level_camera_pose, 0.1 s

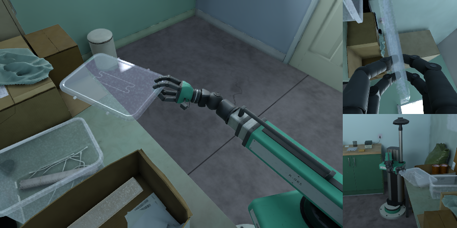R -59 628 666, -97 -22 14, 23 -97 5, 0, tips 18 -8 143, 18 7 145, -18 10 146, -18 -4 144. Camera 931, 0 77 64, 100 0 0
R485657416403478514523403505000t500500500i500500500m500500500r500500500

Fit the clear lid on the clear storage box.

R480657414402478503522403508000t500507497i500472481m500466475r500523488
